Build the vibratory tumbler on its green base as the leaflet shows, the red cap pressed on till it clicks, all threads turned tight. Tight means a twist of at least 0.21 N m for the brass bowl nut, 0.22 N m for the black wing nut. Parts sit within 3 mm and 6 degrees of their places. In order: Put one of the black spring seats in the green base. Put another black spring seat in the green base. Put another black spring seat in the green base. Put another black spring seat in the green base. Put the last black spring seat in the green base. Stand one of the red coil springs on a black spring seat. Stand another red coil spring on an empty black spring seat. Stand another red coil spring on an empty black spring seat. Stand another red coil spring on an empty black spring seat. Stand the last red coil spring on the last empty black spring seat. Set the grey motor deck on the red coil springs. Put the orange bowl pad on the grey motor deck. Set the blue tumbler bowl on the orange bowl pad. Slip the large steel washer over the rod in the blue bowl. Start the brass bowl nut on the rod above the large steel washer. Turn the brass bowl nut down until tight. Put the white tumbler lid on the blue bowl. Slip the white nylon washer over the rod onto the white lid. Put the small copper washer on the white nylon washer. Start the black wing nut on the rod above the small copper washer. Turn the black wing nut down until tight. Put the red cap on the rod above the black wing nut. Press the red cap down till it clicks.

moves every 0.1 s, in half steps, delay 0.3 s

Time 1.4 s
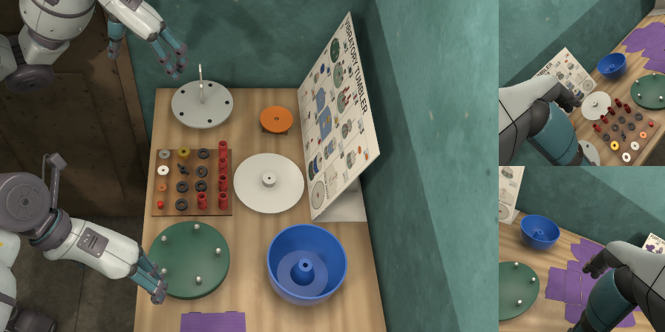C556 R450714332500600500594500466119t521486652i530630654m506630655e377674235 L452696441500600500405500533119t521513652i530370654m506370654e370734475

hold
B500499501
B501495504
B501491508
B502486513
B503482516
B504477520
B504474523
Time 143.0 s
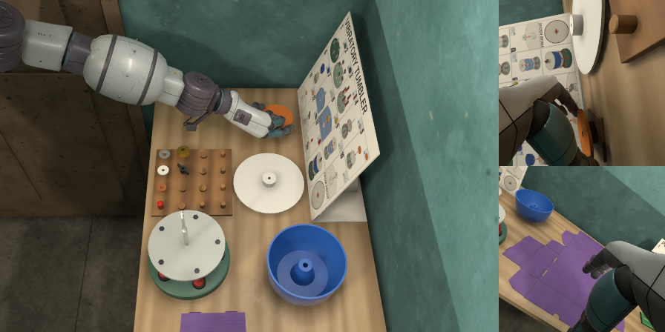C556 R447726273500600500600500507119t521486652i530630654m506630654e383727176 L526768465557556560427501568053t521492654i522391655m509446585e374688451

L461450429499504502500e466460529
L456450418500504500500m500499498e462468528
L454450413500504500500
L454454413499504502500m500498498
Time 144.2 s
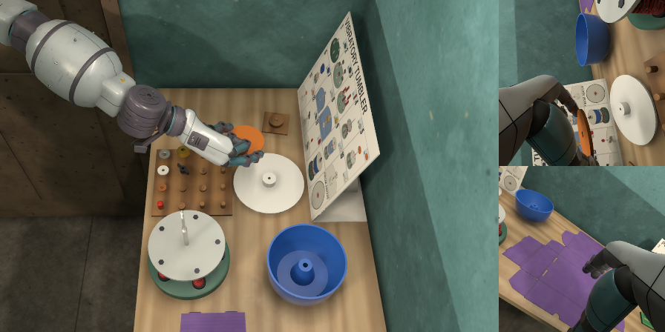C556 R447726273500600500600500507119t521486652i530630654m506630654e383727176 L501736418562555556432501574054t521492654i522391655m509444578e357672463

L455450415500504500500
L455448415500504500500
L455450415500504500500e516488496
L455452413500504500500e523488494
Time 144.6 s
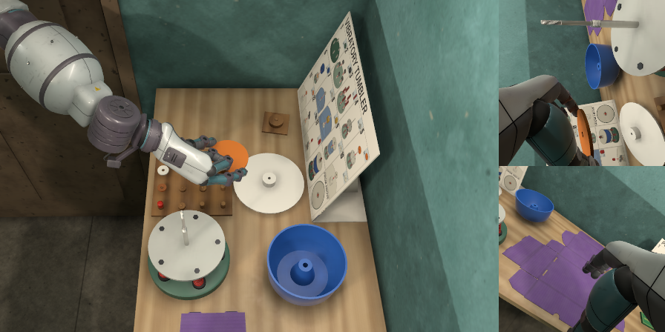C556 R447726273500600500600500507119t521486652i530630654m506630654e383726176 L492726399563556554435501576054t521492654i522391655m509444578e357670463

L457456414500504500500
L460464419500504500500
L463476428500504500500
L467488438
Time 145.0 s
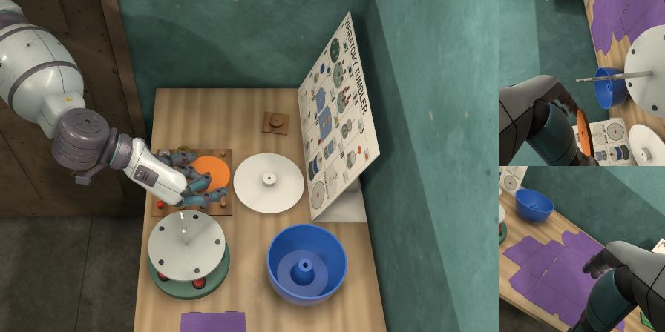C556 R447726273500600500600500507119t521486652i530630654m506630654e384727176 L482716381565555552437501578054t521492654i522391655m509444578e361668462

L472496448499502502500
L480502463499502502500e520502489
L490510478500502500500e513502491
L495510490
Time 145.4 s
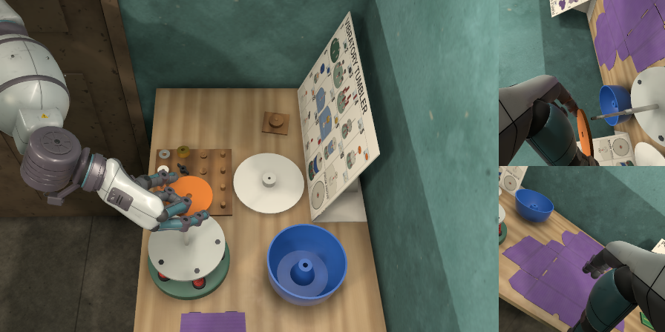C556 R447726273500600500600500507119t521486652i530630654m506630654e384727176 L475712367566556550439501579054t521492654i522391655m509444578e366670459

L499508498
hold
L500500500
hold
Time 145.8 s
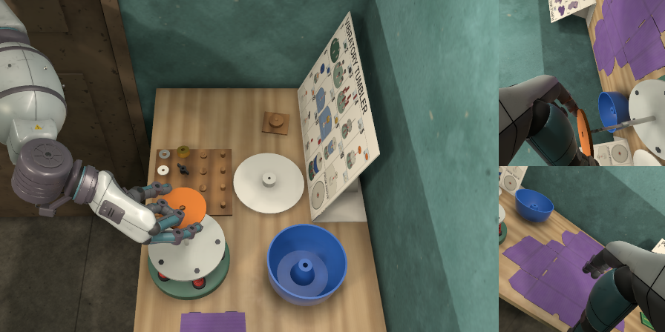C556 R447726273500600500600500507119t521486652i530630654m506630654e383727176 L473714364566556550439501580054t521492654i522391655m509444578e368671458

L498502499
L496504499
L496510499
L498516499
L499532498
L501550498
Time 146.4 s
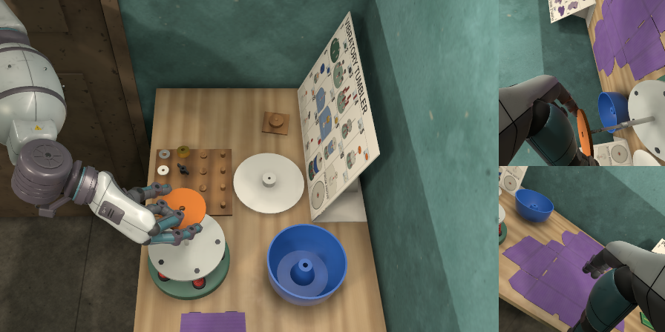C556 R447726273500600500600500507119t521486652i530630654m506630654e383727176 L473714364566556550440501580054t521492654i522391655m509444578e368671458

L500562500
L500560500e499522496
L500550500
L500534500
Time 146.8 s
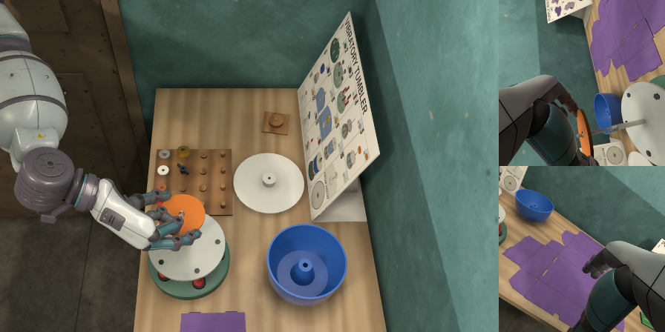C556 R447726273500600500600500507119t521486652i530630654m506630654e383727176 L473723364566556550439501580054t521492654i522391655m509444578e368676457

L498522501
L500508500
L500502500
hold
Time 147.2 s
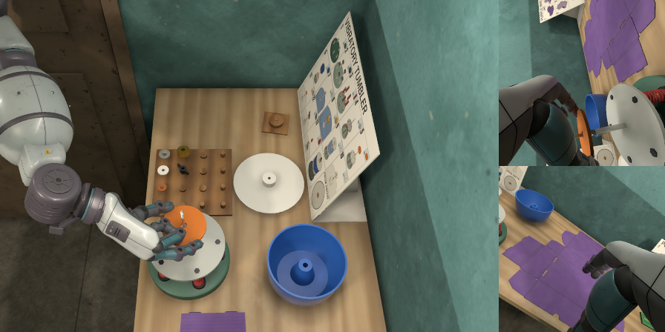C556 R447726273500600500600500507119t521486652i530630654m506630654e383727176 L473732364566556550439501580054t521492654i522391655m509444578e368679457

hold
L500514500
L500532500
L500550500
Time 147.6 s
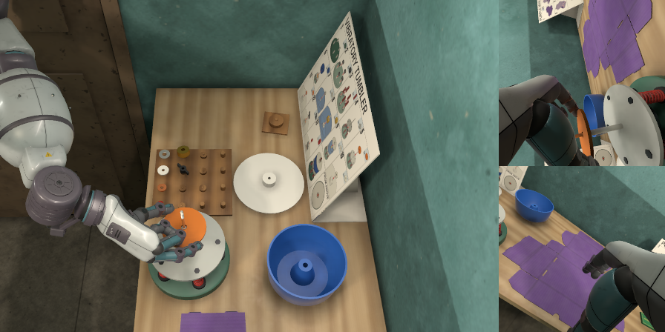C556 R447726273500600500600500507119t521486652i530630654m506630654e383726176 L473733364566556550440501580054t521492654i522391655m509444578e368679457

L500556500
L500554500e502520492
L500544500
L500532500
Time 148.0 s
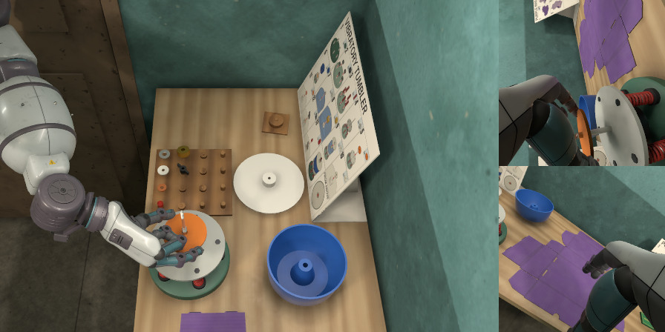C556 R447726273500600500600500507119t521486652i530630654m506630654e383726176 L473742364566556550439501580054t521492654i522391655m509444578e367684455

L498522499
L500508500
hold
hold
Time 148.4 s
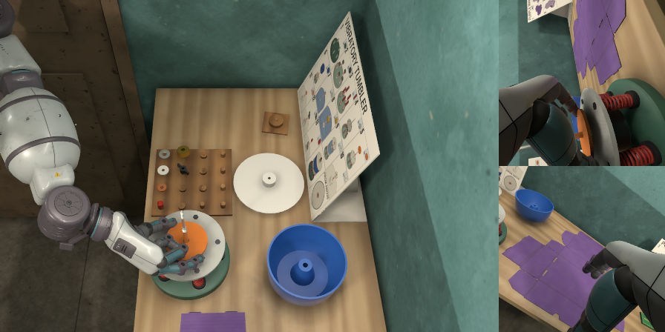C556 R447726273500600500600500507119t521486652i530630654m506630654e383726176 L473750364566556550439501580054t521492654i522391655m509444578e368687454

hold
Lt500494500i500505500
Lt500499500i500501500
Lt500501500i500499500
Lt500501500
Lt500501500i500499500
Lt500501500i500499500
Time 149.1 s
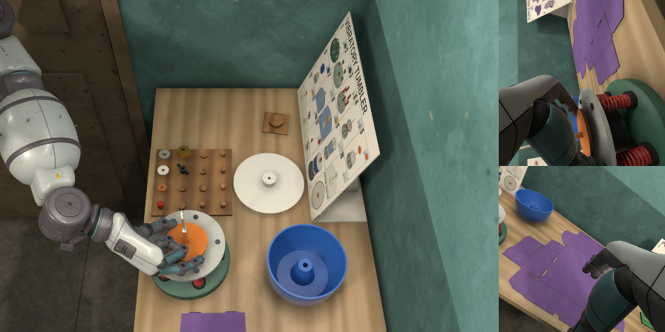C556 R447726273500600500600500507119t521486652i530630654m506630654e383726176 L473750364566556550440501580056t521493654i521390655m509444578e368687454

Lt500505500i500495500m500500501
Lt500509500i500492500m500501506
Lm500500507
Lm500500507
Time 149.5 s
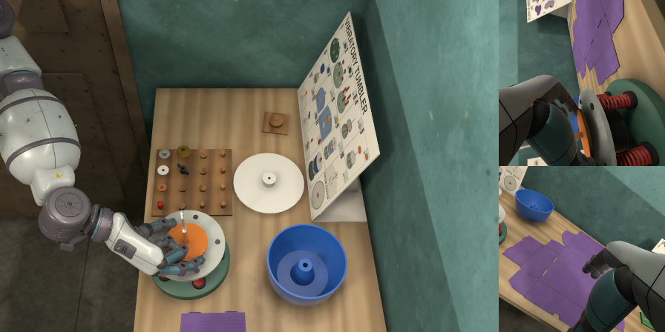C556 R447726273500600500600500507119t521486652i530630654m506630654e383726176 L473750364566556550440501580058t521495654i521389655m509444578e368687454

Lm500500507
Lm500501506
L496494499m500501505
L493482496m500501503
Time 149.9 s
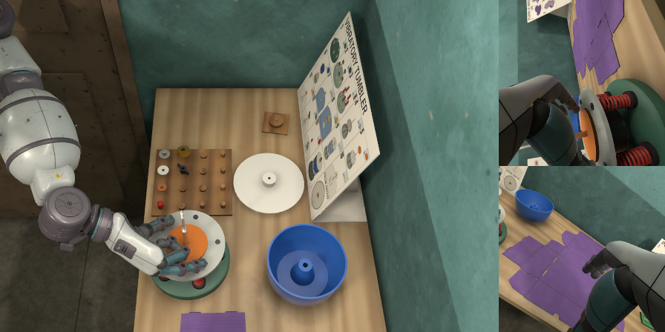C556 R447726273500600500600500507119t521486652i530630654m506630654e383726176 L473750364566556550440501580070t521503654i521381655m509444586e368687454

L483472487
L471466479m500500501
L468468476
L471472479
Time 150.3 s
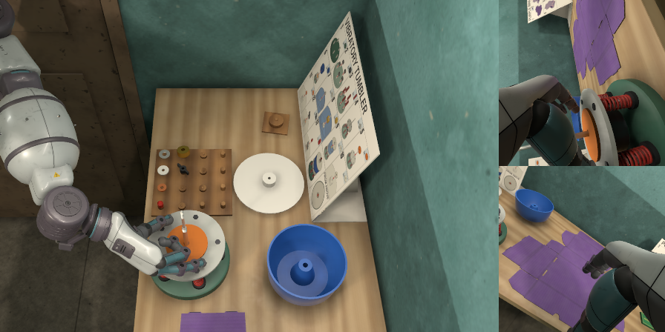C556 R447726273500600500600500507119t521486652i530630654m506630654e383726176 L472747363567556550440501580070t521504654i521381655m509446592e367686455

L478480483
L485486489e509492497
L492492493e509492497
Le505496497
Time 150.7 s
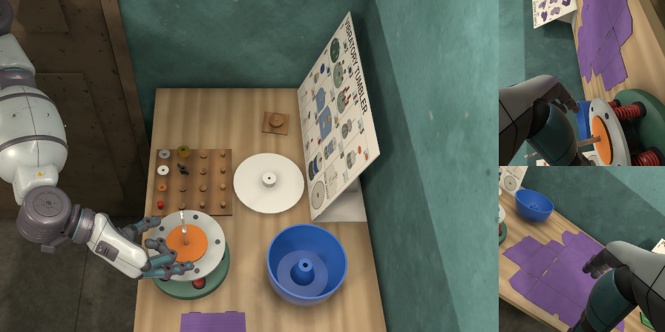C556 R447726273500600500600500507119t521486652i530630654m506630654e383726176 L465741358567556550440501580070t521504654i521381655m509446593e368686455

hold
hold
Li500499500m500500501
Lt500502500i503496500m499499514
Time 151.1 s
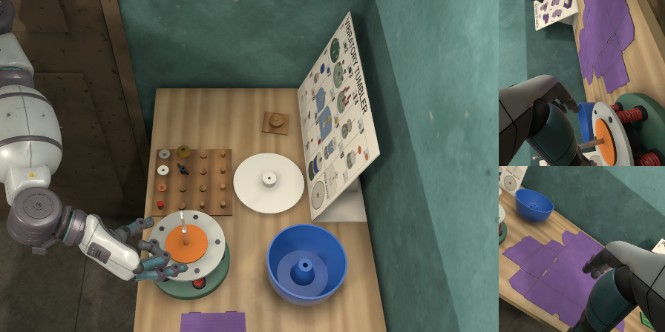C556 R447726273500600500600500507119t521486652i530630654m506630654e383727176 L464740357566556550439501580070t521504654i521381655m509446593e369685455

Lt500506499i508493500m498487538
Lt500509499i508491499m499452556
Lt500508498i508494499m501429545
Li505497499m502447522
Lm502470503
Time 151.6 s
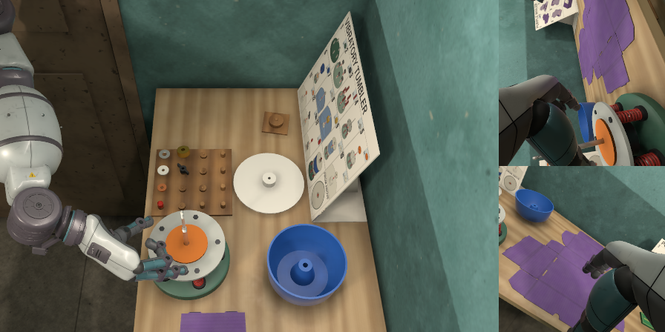C556 R447726273500600500600500507119t521486652i530630654m506630654e383727176 L464740357566556550439501580086t521509653i528373654m507432633e369685455

Lm501487500
Li501497499
hold
L502490499t500493502i501501500m500506500
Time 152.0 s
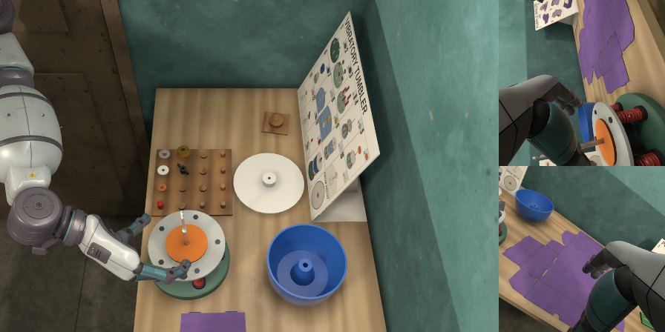C556 R447726273500600500600500507119t521486652i530630654m506630654e383727176 L464740357566556550439501580118t521513652i533374655m509375655e369685455

L509474499499500504500t500489502i500506500m500511500
L519450500496498505500t500486502i500508500m500511500
L529424501493498508500t500488500i500507499m500510500
L534406500493498510500t500490500i500507499m500509500
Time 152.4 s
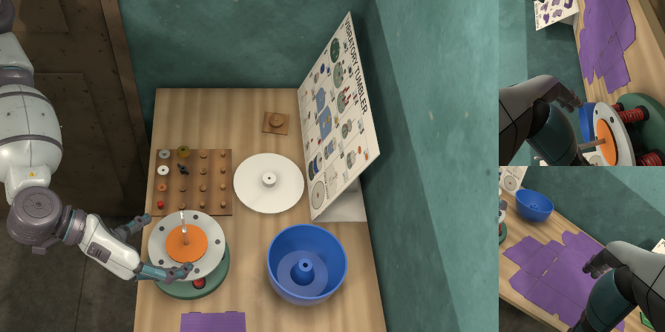C556 R447726273500600500600500507119t521486652i530630654m506630654e383727176 L465737357566556550439501580111t521508653i533377656m509376655e369683455

L537398501493498510500t500491500i500508500m500510500e523440501
L548410500490496514500t500491500i500509500m500511500
L565430501484496518500t500490500i500510500m500511500
L581468502480496523500t500491500i500510500m500511500
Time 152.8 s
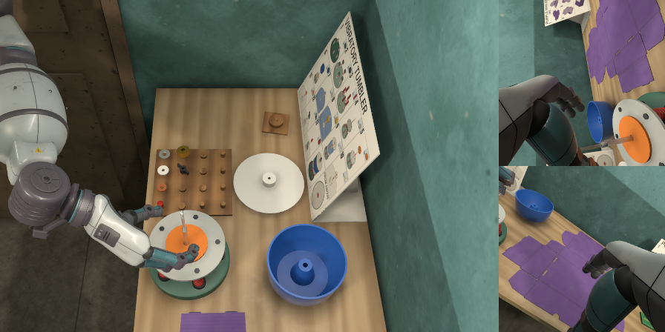C556 R447726273500600500600500507119t521486652i530630654m506630654e383727176 L471719357562563548438501579085t521494654i533387655m509389655e373674455

L591512503480494525500t500491500i500510500m500511500
L595544504477494527500t500491500i500510500m500506500e545502468
L596556502478494525500t500492500i500510500m500506500e546508466
L593556503478494523500t500498500i500505500m500504500e545512462
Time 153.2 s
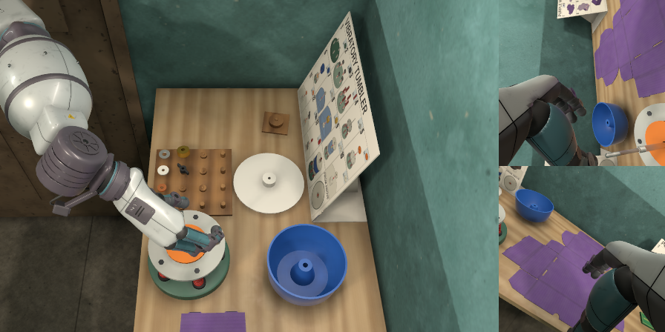C556 R447726273500600500600500507119t521486652i530630654m506630654e383726176 L486712357549577541435500576061t521483654i533400655m509403655e381668451

L589560502478494523500t500497500i500503500e546520458
L591558505477494522500t500498499i500503499m500502499e548522454
L592564505477496522500t500499500i500501500m500501500e550526446
L592560505477496520500t500499500
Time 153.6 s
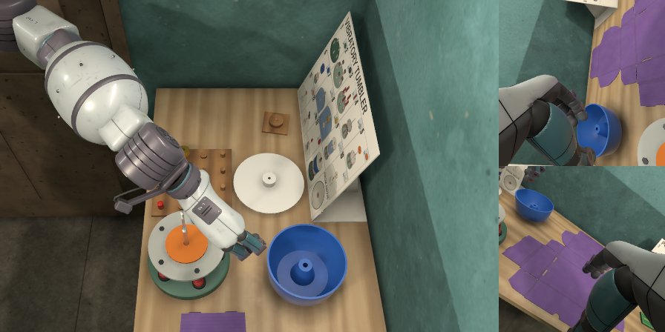C556 R447725273500600500600500507119t521486652i530630654m506630654e384726176 L506724357531590529432500573047t521476654i533408655m509409655e392670442

L589558504477494520500
L580560504480494519500
L572550503483496516500
L558544503486496512500
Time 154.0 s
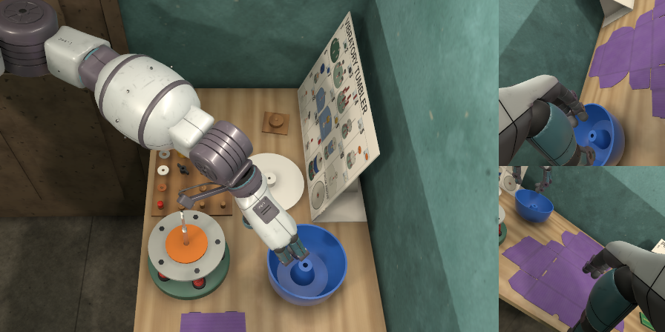C556 R447726273500600500600500507119t521486652i530630654m506630654e383726176 L524737357514598513429500571045t521475653i533409655m509410655e403676429

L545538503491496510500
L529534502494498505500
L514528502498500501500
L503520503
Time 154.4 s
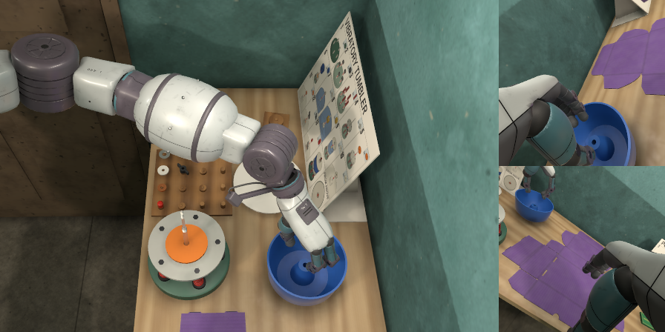C556 R447726273500600500600500507119t521486652i530630654m506630654e383726176 L537746357502600502427501569044t521474653i533409655m509410655e413682414

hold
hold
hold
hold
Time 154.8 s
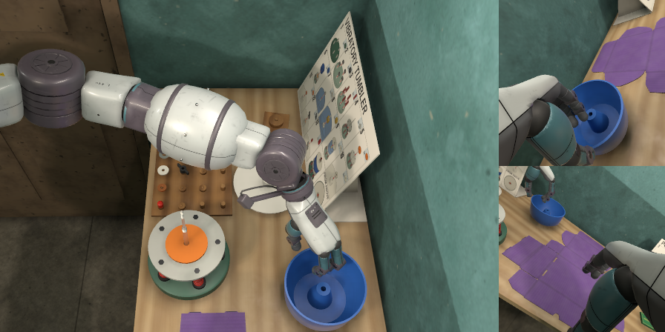C556 R447726273500600500600500507119t521486652i530630654m506630654e383726176 L538750357502600500427501569044t521474653i533409655m509410655e414684410

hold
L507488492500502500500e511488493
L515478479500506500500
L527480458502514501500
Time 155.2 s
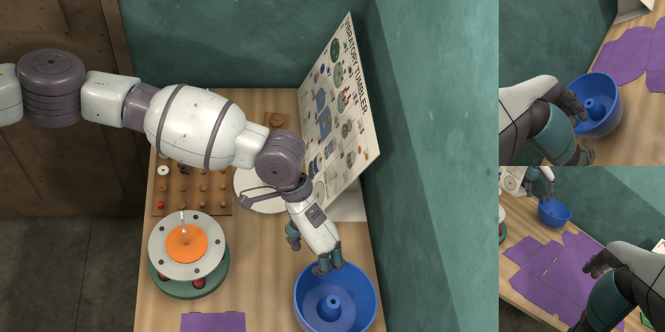C556 R447726273500600500600500507119t521486652i530630654m506630654e383726176 L538750357502600501427501569044t521474653i533409655m509410655e414684411

L537496447501520502500
L538506445501520502500
L530510457500514500500
L518512476501508498500
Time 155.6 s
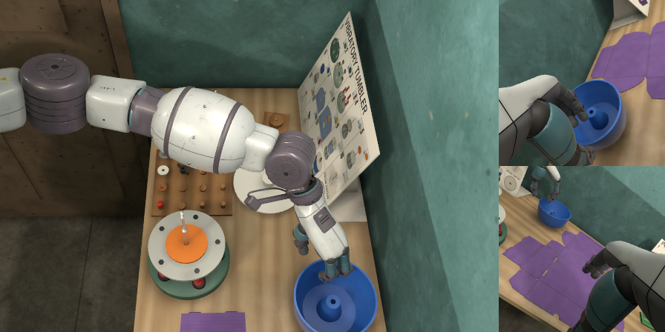C556 R447725273500600500600500507119t521486652i530630654m506630654e383727176 L543747350501600500434500575044t521474653i533409655m509410655e420682399

L507514492501504498500
hold
L501504498
hold
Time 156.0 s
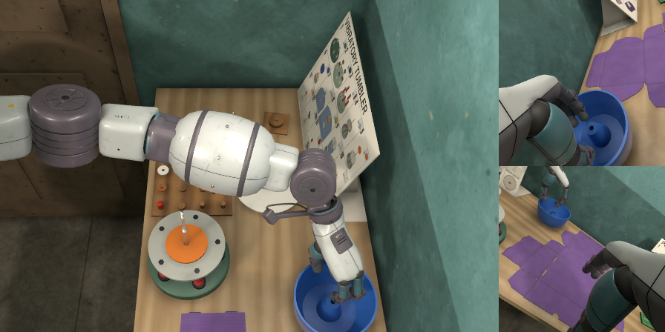C556 R447726273500600500600500507119t521486652i530630654m506630654e384727176 L548750344501600500440500580044t521474653i533409655m509410655e425682386

hold
hold
hold
L504488493
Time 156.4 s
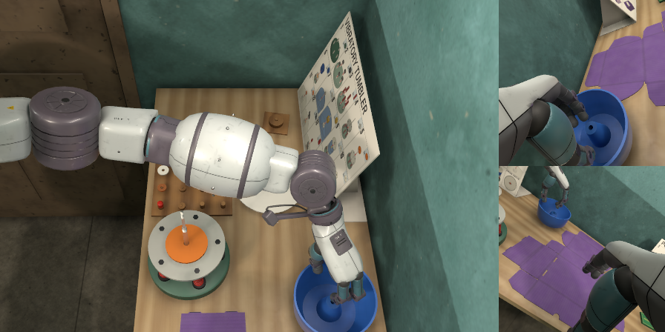C556 R447726273500600500600500507119t521486652i530630654m506630654e383727176 L548751343501600500440500580044t521474653i533409655m509410655e425683386

L511478485
L518484470
L521504467
L515518471
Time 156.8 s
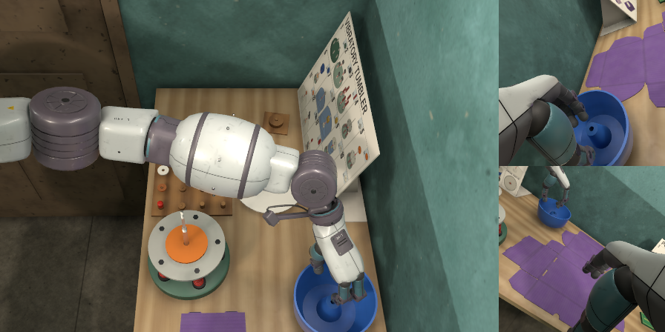C556 R447726273500600500600500507119t521486652i530630654m506630654e383727176 L549748342501600500440501580044t521474653i533409655m509410655e426681384

L509518486
hold
hold
L499500502
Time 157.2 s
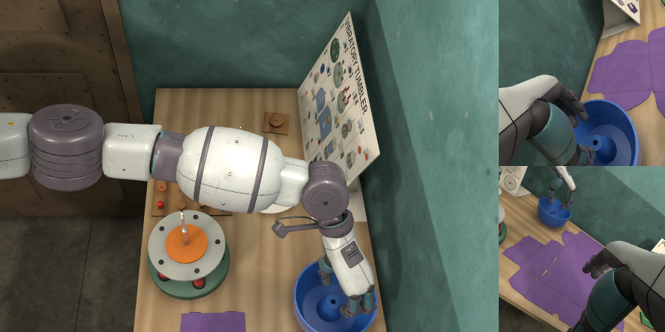C556 R447726272500600500600500507119t521486652i530630654m506630654e383727176 L552750336501600500440500580044t521474653i533409655m509410655e429680373

hold
L501504498
L499520502
L498540506
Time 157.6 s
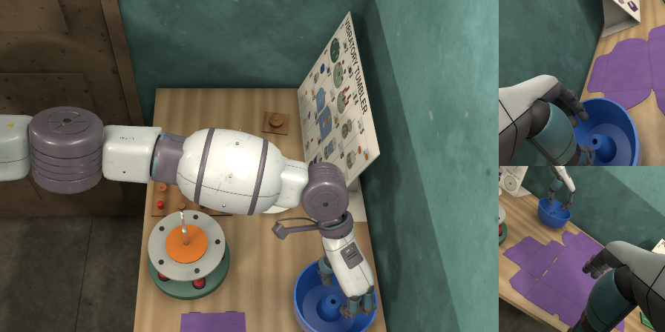C556 R447726273500600500600500507119t521486652i530630654m506630654e383727176 L552751337501600500440500580044t521474653i533409655m509410655e429680372

L498554506
L499552502
L498534499500500500500e507494442
L498516499
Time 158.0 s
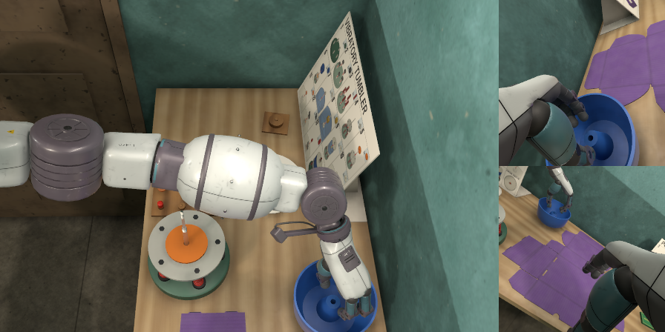C556 R447726273500600500600500507119t521486652i530630654m506630654e383727176 L551758338501600500440501580044t521474653i533409655m509410655e429682367

hold
hold
hold
hold
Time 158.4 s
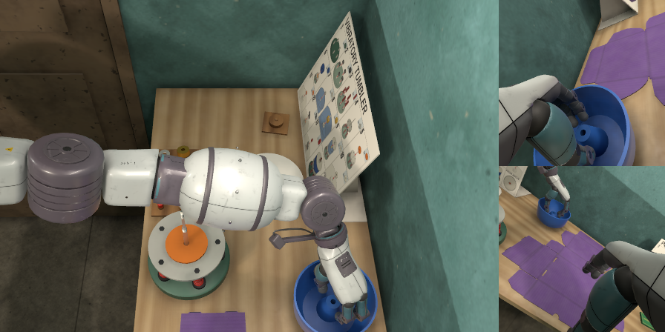C556 R447726272500600500600500507119t521486652i530630654m506630654e383726176 L551763337501600500440501580044t521474653i533409655m509410655e430682360

L502502499500496500500e497510522
L501504498500494500500
L500506500500492500500
L502504501500490500500
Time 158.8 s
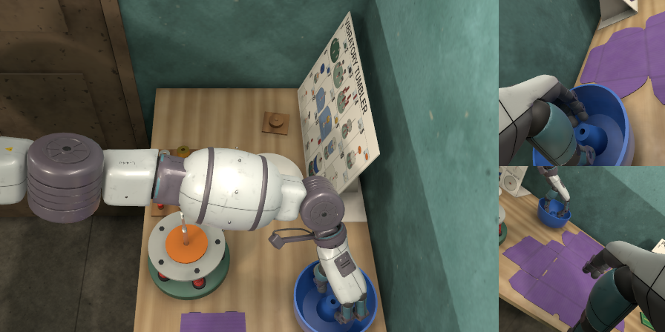C556 R447726273500600500600500507119t521486652i530630654m506630654e383727176 L551763337501600500439501579044t521474653i533409655m509410655e430682361

L500506500500490500500
L501506498500492500500
L501504498500494500500
L501502498498494499500
